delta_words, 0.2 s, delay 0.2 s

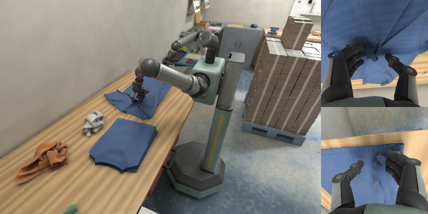R 100 740 1607, -8 100 4, 91 9 -41, 52, tips 0 -36 145, 23 34 147, 0 34 146, -23 34 147. L -157 732 1193, -17 98 10, -61 -3 -79, 52, tips 0 36 145, 23 -34 147, 0 -34 147, -23 -34 147. Base. Camera 1635, 2 55 83, 100 -3 0

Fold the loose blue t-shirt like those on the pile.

R left 8 up 21 away 4 open 3t500498500i500501500m500501500r500501500 L left 9 up 21 near 1 open 3t500502500i500499500m500499500r500499500 B500500500
